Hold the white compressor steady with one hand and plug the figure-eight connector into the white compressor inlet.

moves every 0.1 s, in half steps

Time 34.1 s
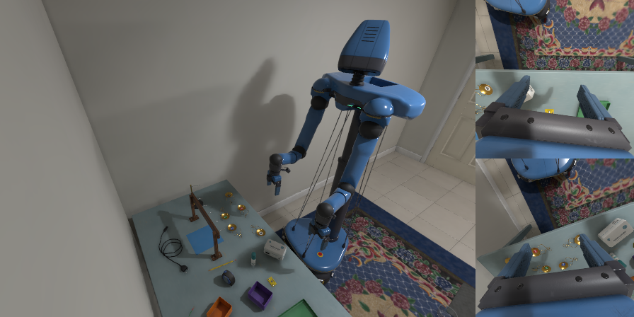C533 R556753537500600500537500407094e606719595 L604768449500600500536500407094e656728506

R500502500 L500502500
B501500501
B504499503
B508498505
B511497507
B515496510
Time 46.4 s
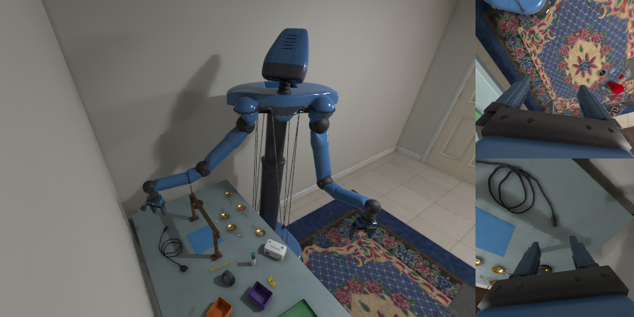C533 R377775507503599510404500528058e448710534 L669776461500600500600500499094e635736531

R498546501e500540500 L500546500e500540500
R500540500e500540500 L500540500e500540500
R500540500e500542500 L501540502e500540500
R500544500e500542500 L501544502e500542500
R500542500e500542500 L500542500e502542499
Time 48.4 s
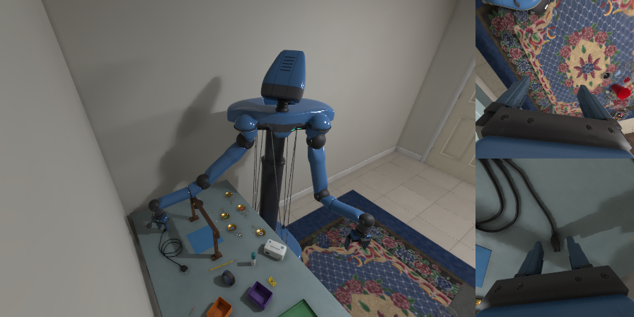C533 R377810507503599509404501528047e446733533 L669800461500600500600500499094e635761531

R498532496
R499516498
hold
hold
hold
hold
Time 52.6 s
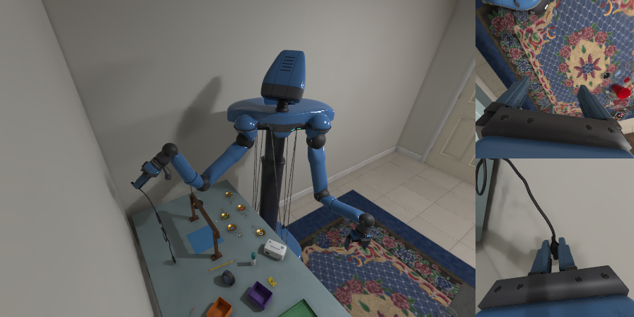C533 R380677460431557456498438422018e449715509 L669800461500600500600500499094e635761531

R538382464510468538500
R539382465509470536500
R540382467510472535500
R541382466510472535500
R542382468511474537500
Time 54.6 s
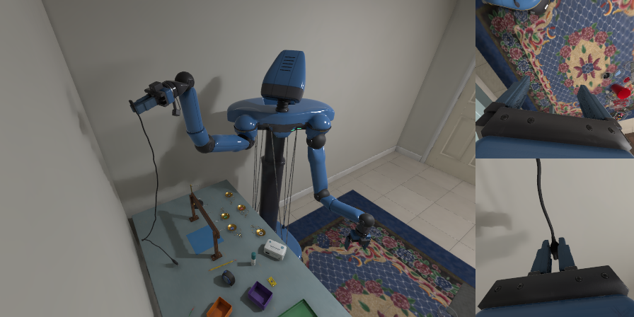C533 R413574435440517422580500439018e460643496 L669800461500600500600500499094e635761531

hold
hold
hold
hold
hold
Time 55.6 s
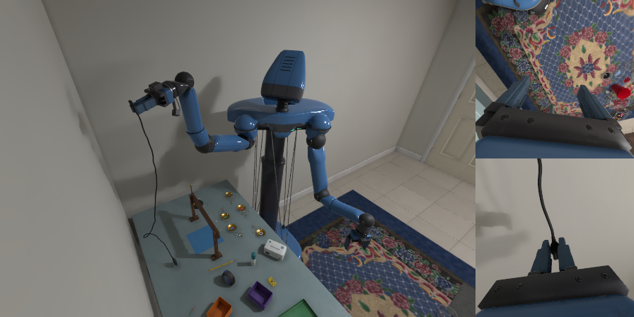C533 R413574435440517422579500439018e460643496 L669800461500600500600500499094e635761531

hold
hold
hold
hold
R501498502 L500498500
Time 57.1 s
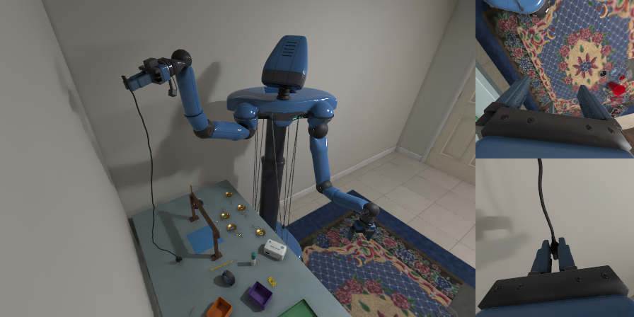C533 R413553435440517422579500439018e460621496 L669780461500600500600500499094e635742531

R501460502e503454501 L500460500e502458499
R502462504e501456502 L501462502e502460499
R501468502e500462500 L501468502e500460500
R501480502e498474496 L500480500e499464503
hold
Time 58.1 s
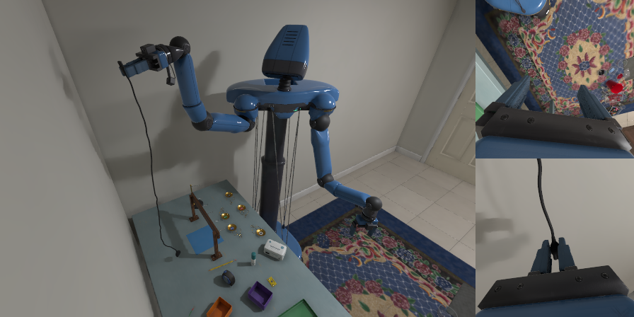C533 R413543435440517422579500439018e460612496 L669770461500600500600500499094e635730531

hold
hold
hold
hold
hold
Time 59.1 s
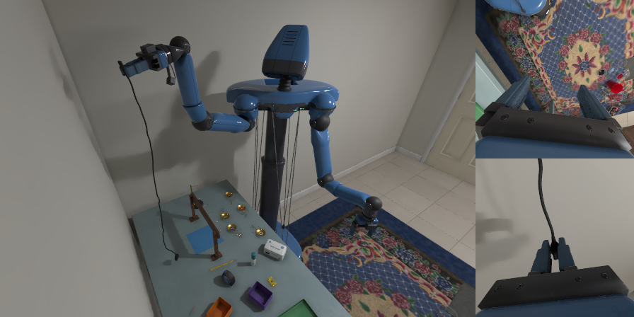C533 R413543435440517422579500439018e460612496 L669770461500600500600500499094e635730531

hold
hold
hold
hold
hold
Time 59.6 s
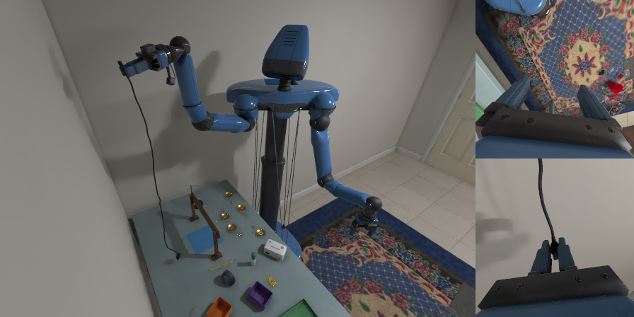C533 R413543435440517422579500439018e460612496 L669770461500600500600500499094e635730531

hold
hold
hold
hold
hold
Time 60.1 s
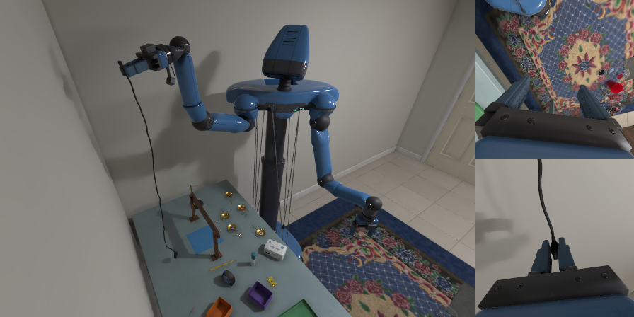C533 R413543435440517422579500439018e460612496 L669770461500600500600500499094e635730531

hold
hold
hold
hold
hold
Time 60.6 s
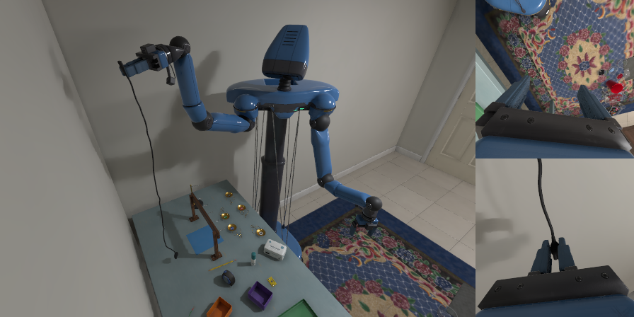C533 R413543435440517422579500439018e460612496 L669770461500600500600500499094e635730531

hold
hold
hold
hold
R501490502494500505500
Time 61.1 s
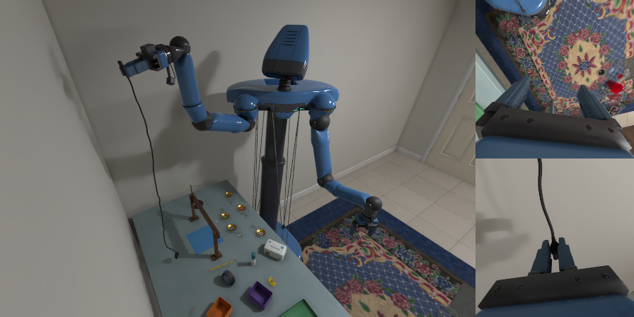C533 R413543435440516422579500439018e460612496 L669770461500600500600500499094e635730531

R501474502487500511500
R503452501481500516500
R507430501474500519500
R516410497470498521500
R526396489469496524500
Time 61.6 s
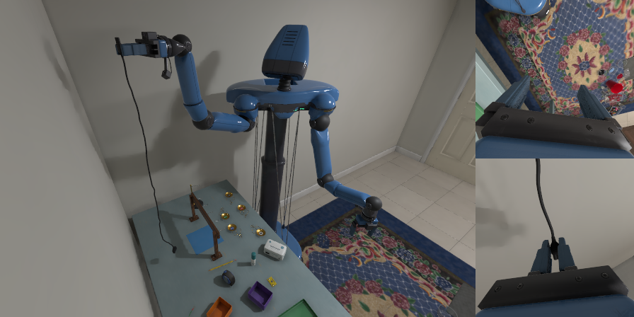C533 R415525434440489420580500440018e461611496 L669770461500600500600500499094e635730531

R540394482469494524500
R553404476470490521500
R564424467475486517500
R575444459479484512500
R590470452487482509500
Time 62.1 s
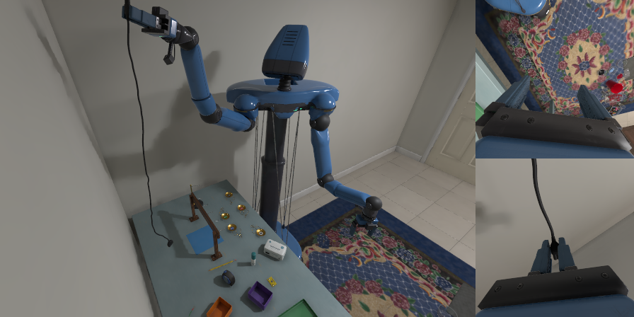C533 R432503426453462420586500449018e470602494 L669770461500600500600500499094e635730531

R603488447494480505500
R618498445496476502500
R629500446498474501500
R638500450500472500500
R642500457500472500500
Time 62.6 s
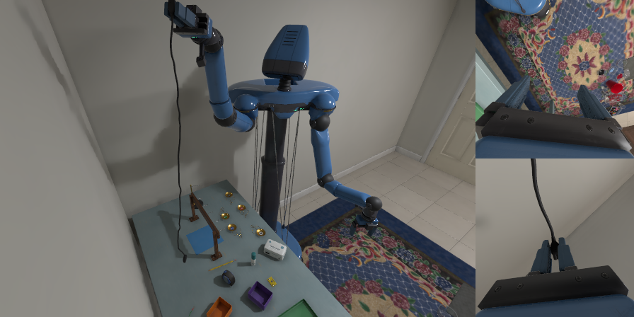C533 R466502411473460412596500471018e487603486 L669770461500600500600500499094e635730531

R642502466500472500500
R642502473501472502500
R644502481501474502500
R647502486500474500500
R646502493500472500500
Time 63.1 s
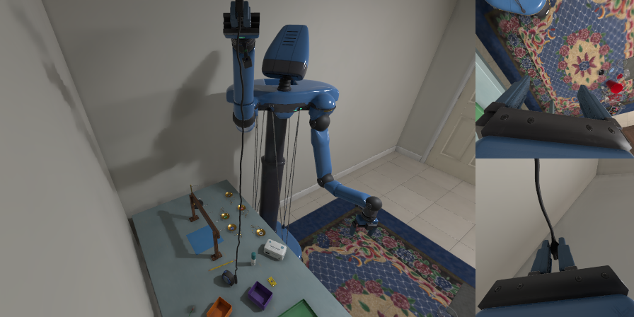C533 R506502404496461408600500496018e507602483 L669770461500600500600500499094e635730531

R648502501500472500500
R646500511500472500500
R642502517498472501500
R633502522498474501500
R623504524500476500500
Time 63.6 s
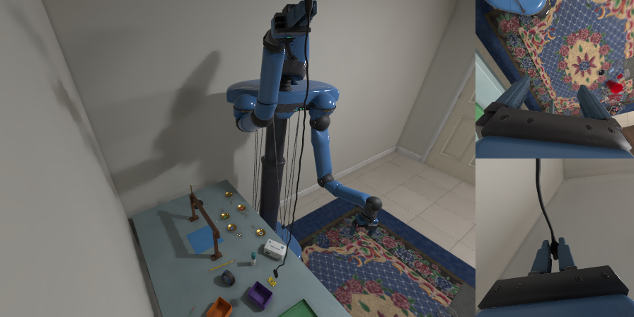C533 R545502408519460410598500520018e527603484 L669770461500600500600500499094e635730531

R609512527503480501500
R594524528505482502500
R577540525511484504500
R564556522513486505500
R548572516517490507500
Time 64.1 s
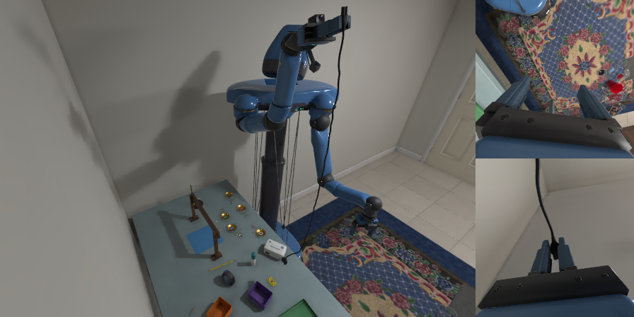C533 R567512414533469411594500535018e540608485 L669770461500600500600500499094e635730531

R537588511522492509500
R523602506525496510500
R512614503526498512500 L496502502
R504622500525498515500 L476506505497504499500
R500622500524500517500 L449512509494506501494
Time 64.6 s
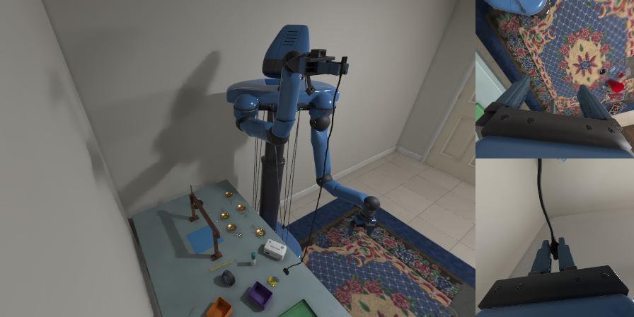C533 R572542415538493408592503538018e545624481 L666771462500600499600500498094e633731532

R497622499519500520500 L423518515491510500500
R496620502512498521500 L405520520489512501490
R498620501511498523500 L397522522487512502500
R500620500511496526500 L397522522487512502497
R502620499509496527500 L399522521488514503500
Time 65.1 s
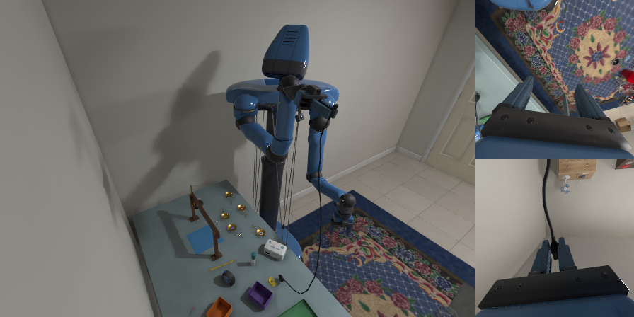C533 R572574415539512409589518541018e545646478 L639776467499599488599499487081e623736548

R502620499507494528500 L399524521488514503496
R502620499507494528500 L399524521488512503500
R500620500507494528500 L399522521488512503496
R500620500508492525500 L397522522488512503500
R500620500508492525500 L397522522488514503496
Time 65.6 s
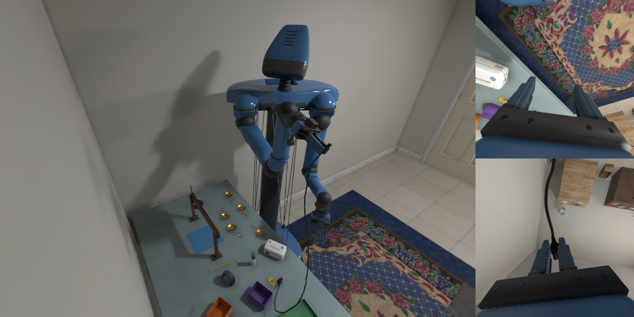C533 R572607415540528413580537548018e544668480 L611781473495597478597499475069e619737563

R500618500509490527500 L396522520489514505500
R501618502509490527500 L396522520489512505497
R501616502511490526500 L397522522489512505500
R503612501511490526500 L398522519487514506496
R500600500510490524500 L396524520487514506500
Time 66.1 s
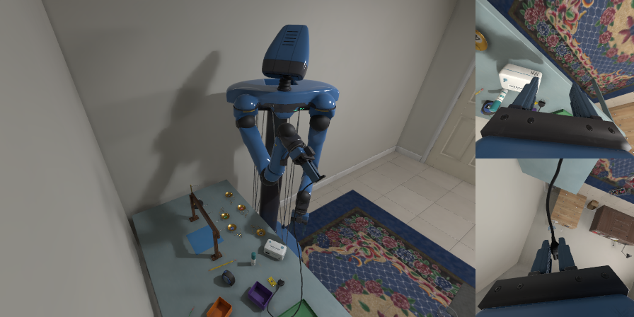C533 R573638415539545420563550559018e540687486 L583787478488594468593499463062e622737570

R500584500508490521500 L395522522489514505496
R498566501506490517500 L394522521490514507500
R499552503504492513500 L400520518490512507500
R499536503504496509500 L418516515492510506500
R501522502503498505500 L444512512495508504500
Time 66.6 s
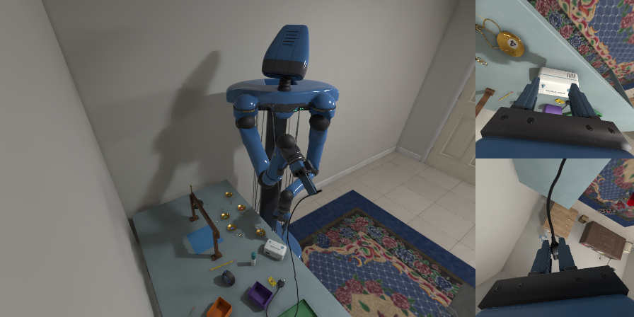C533 R572653415538554425553555565018e538695491 L558792484480590462588500453058e623737566

L471508505
R501504502
R500502500
L500502500
hold
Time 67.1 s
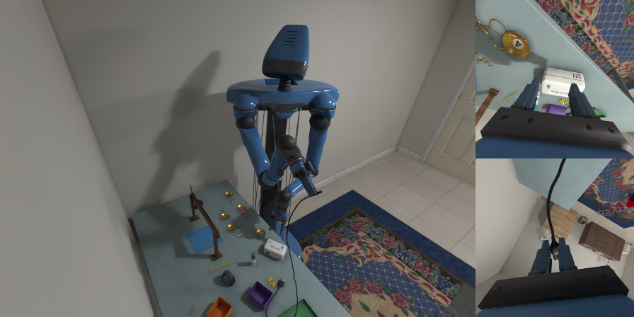C533 R572654415538554425552555566018e538696491 L556792484479590462588500452058e622737565

hold
R501500502
L500504500
R501500502
R499500503
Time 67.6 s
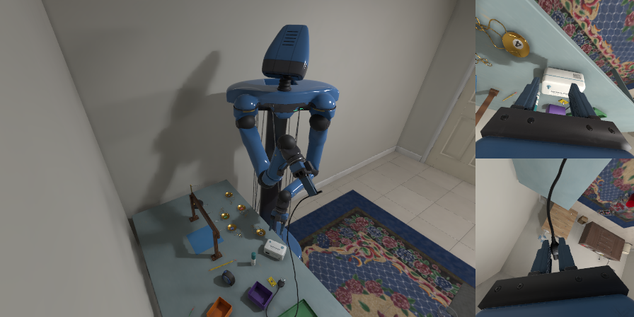C533 R572653415538554425552555566018e538695491 L556792484479590462588500452058e622737565

hold
hold
hold
L500502500
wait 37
R506518495498494505500
R514538488498488514500
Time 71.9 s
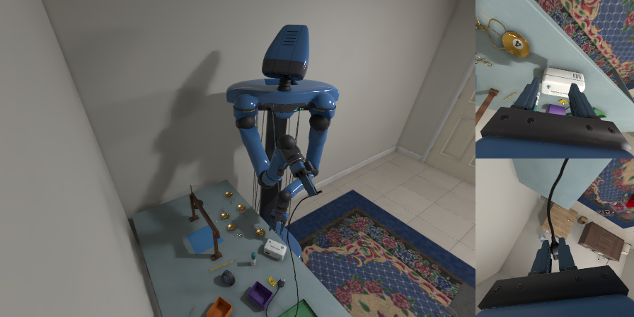C533 R573655415538554425550556566018e538696491 L556792484479590462588500452058e622737565

R523560480498480523500
R530580474496474529500
R533592473496470533500
R533598473497468535500
R530600474497468535500
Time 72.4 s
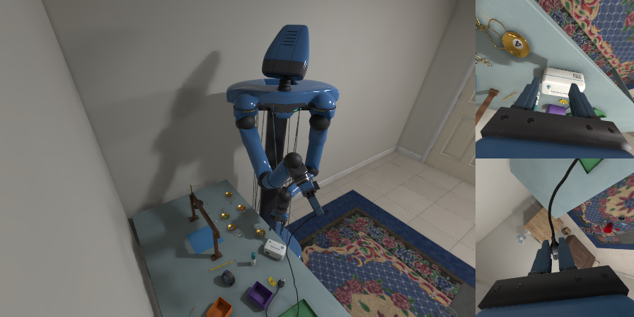C533 R581676408540563434515567573018e538701495 L556792484479590462588500452058e622737565

R527602478499468534500
R525604479501468533500
R523604480502468530500
R520604481502468530500
R517606485503468530500
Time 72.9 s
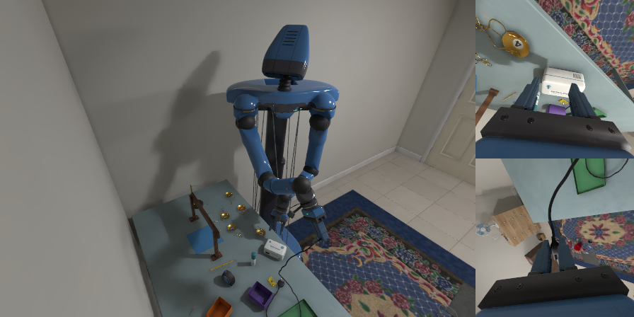C533 R588704402537576446472564572018e539702497 L556792484479590462588500452058e622737565

R511606490505468529500
R503606496506470526500
R495608503505472524500
R489608505507474523500
R484598508508478521500
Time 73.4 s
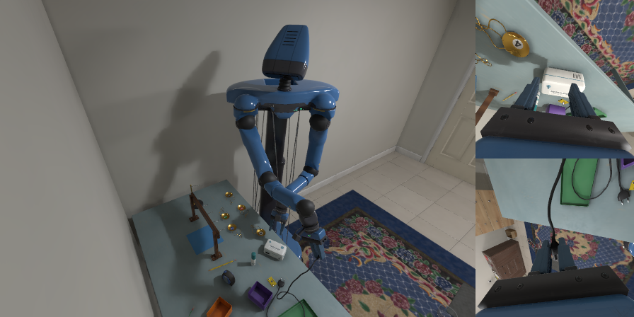C533 R588734401530587461439549562018e540702496 L556792484479590462588500452058e622737565

R482586509508482516500
R486566507505488511500
R491542504504492507500
R495520503
hold
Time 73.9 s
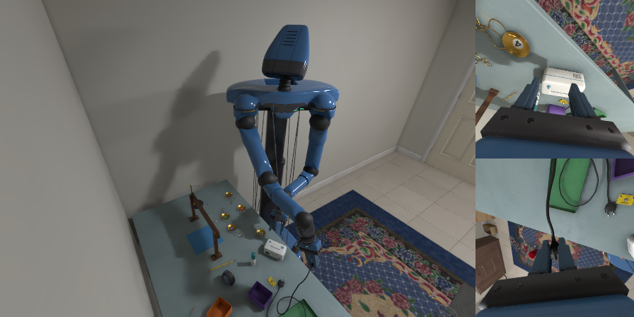C533 R585749403525591468428540557018e539701495 L556792484479590462588500452058e622737565

hold
R501502502
hold
hold
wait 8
R491512509504496503500 L499514498498500501487
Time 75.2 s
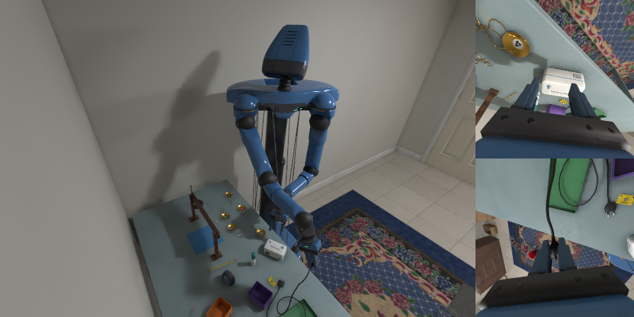C533 R585749403525592468428539557018e539701495 L556793484479590462588500452058e622737565

R479526521506494508500 L496530495498500501473
R465544537511490513500 L495544494
R455556549514486515500 L494554492
R449564554516486514500 L496558491
R447568555518486514500 L496556491
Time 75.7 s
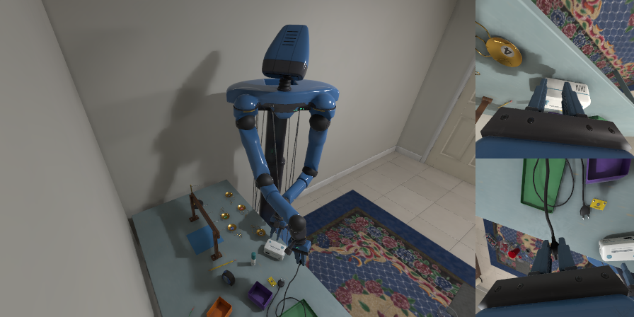C533 R573763415516597482418523552018e536707500 L555806482479590462588500452031e620737563

R449570556517488512500 L494544492
R451572555517490512500 L493528490
R451574555516492510500 L496516491
R453572554515492508500 L496506493
R454574556515494508500
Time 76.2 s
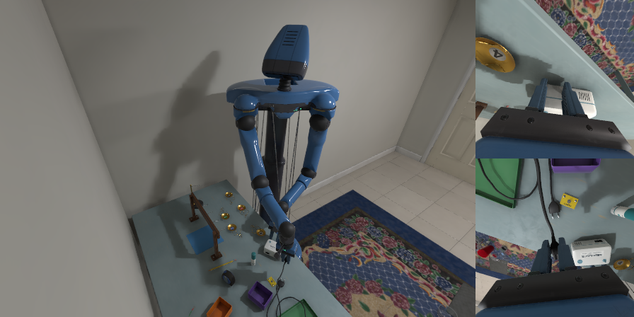C533 R560782430508600498412508547018e531715506 L553811479479590462588500452031e617737559

R457574552514496506500
R464564544512496505500
R472550534509498505500
R481538525505500502500
R487526515503500501500
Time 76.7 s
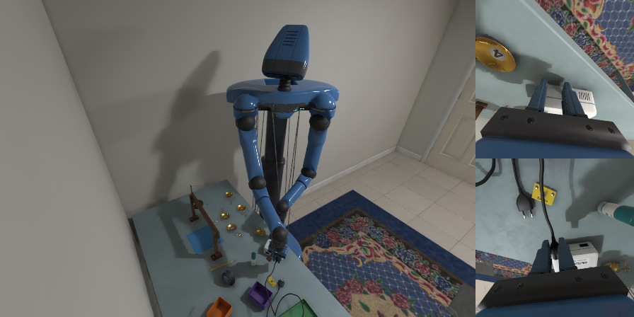C533 R552796440504600507411500546018e527719510 L553811479479590462588500452031e617737559

R495512507
hold
R500502500
hold
hold
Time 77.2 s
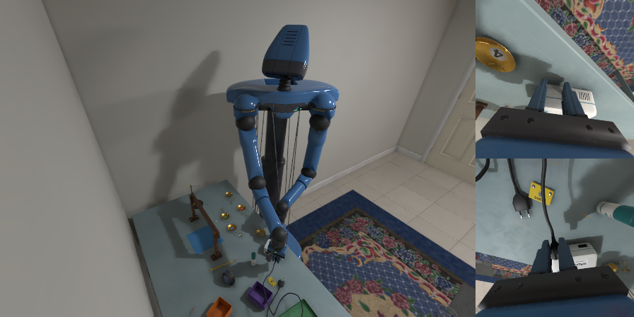C533 R551797440504600507411500546018e527719510 L553811479479590462588500452031e617737559

hold
hold
R502502499
hold
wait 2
R491510504
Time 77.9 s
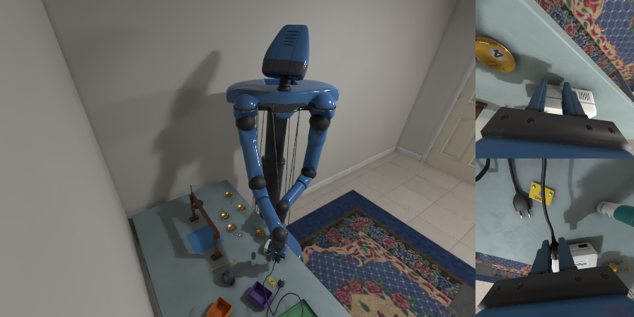C533 R552797440504600507411500546018e527719510 L553811479479590462588500452031e617737559

R480518514
R471526523
R466530526
R464532527
R464532527
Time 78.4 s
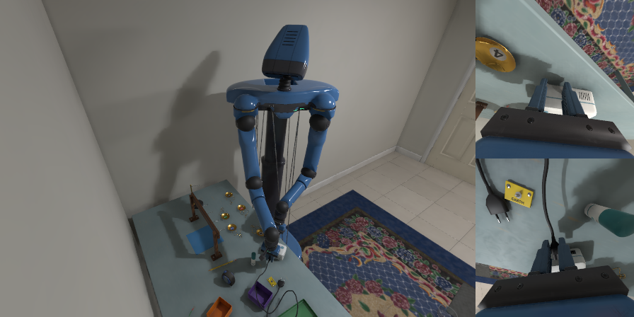C533 R543804447504600507411500546018e523724516 L553811479479590462588500452031e617737559

R468532527500498500500
R472532525
R482528518
R494520510
R500512504
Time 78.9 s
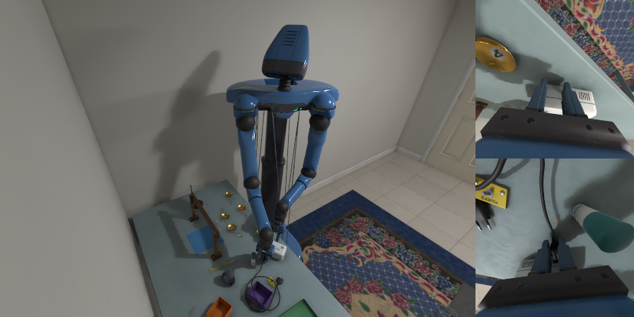C533 R538811451504600507411500545018e520727521 L553811479479590462588500452031e617737559

R501506502
hold
hold
R502502504503500501500
R503500505
R504500507
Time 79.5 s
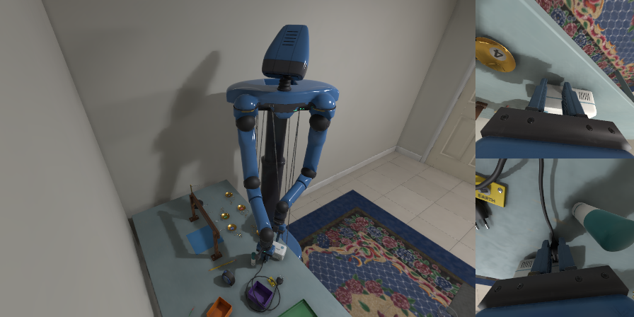C533 R538811452503600508411499545018e520727521 L553811479479590462588500452031e617737559

R504502509
R505502511
R506502513 L499502498
R509502513 L498502496
R509502518
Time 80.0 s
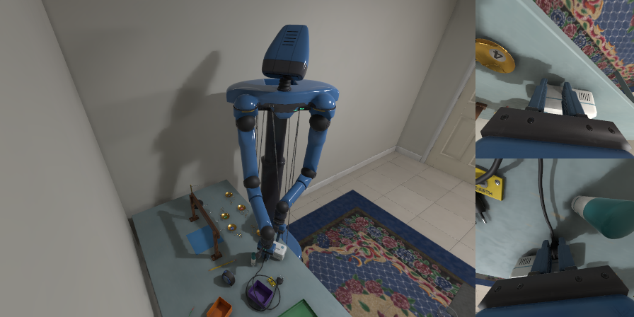C533 R539811454503600507411499545018e520728524 L554811480479590462588500452031e617737559

R510504520 L494500492
R510504520 L493498490
R511504522 L491496487
R511504522 L489496483
hold
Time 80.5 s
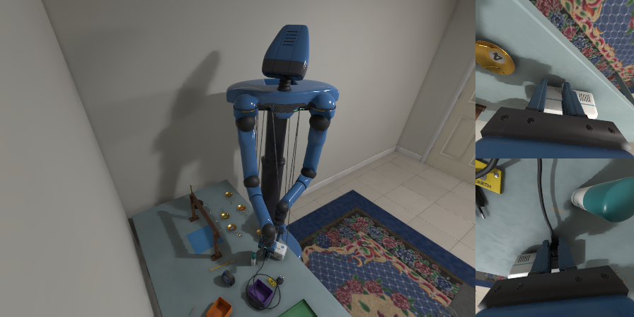C533 R541810456502600505411499545018e520730527 L554812480480591464588500452031e617737559

L489494483495500503500
R503506510 L492496488
R499506503 L495496494
R497506499 L496496495
R496504495 L497500499
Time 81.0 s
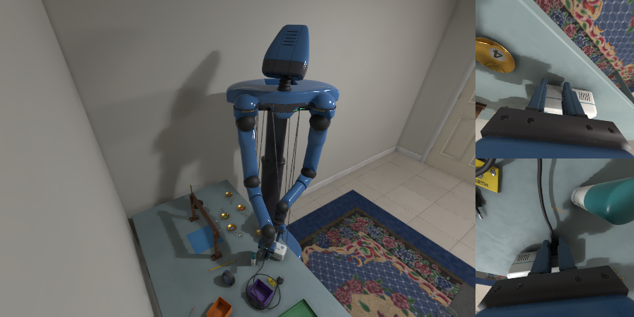C533 R541811456503600508411499545018e520729526 L554811479479590462588500453031e617737559

hold
hold
L500502500
hold
R499502498498500501516
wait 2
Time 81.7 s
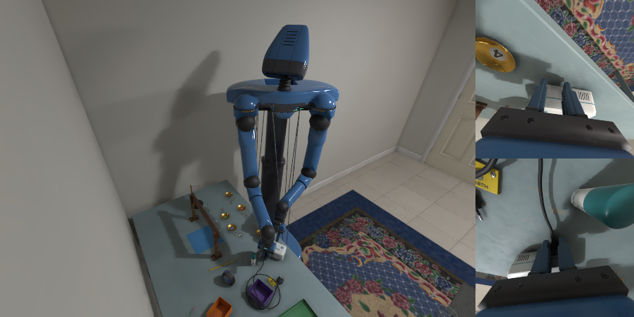C533 R540811456503600508411499545018e520729526 L553811479479590461588500452031e617737559

hold
hold
hold
R500498500500500500503 L501500502500500500503
R499480498 L506486513
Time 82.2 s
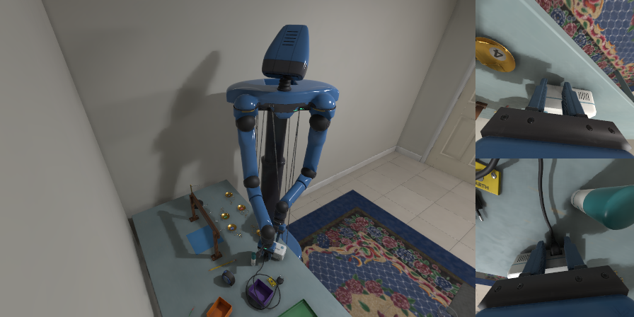C533 R540811456503600508411499545037e520729526 L553811479479590461588500452031e617737559

R499458494500500500510 L511468522500500500511
R497436486 L512444521
R496424478500500500513 L511426519499500498517
R495418471 L508420516
R496422469502500499506 L506422513500500500505
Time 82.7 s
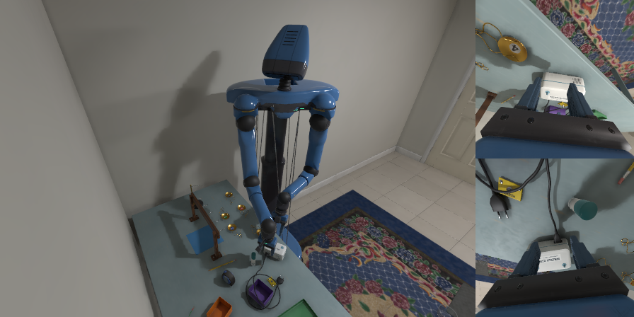C533 R539793451503600507411500545060e520729525 L556794485480590461588499452052e623737566

R498438472 L504438509
R497458481 L503456505
R499480489 L502478504
hold
hold
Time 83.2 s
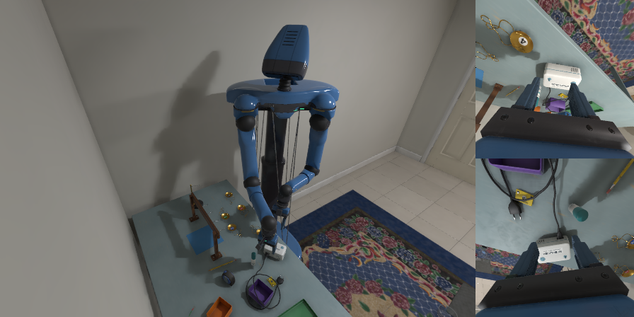C533 R539782447504600508411500545066e520726520 L557784486479590461588500452057e624737567

hold
R500502500
hold
hold
hold
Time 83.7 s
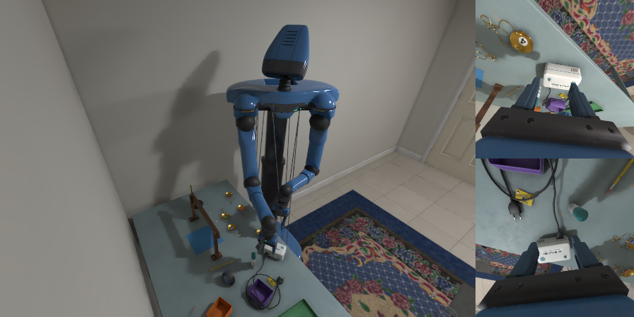C533 R539782447504600508411500545066e520726520 L557784486479590461588500452057e624737567

hold
hold
hold
hold
hold
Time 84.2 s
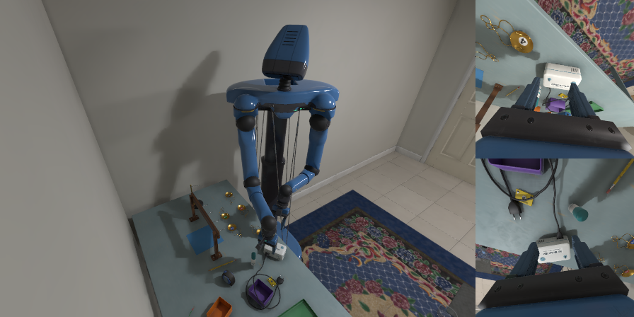C533 R539782447504600508411500545066e520726520 L557784486479590461588500452057e624737567

done
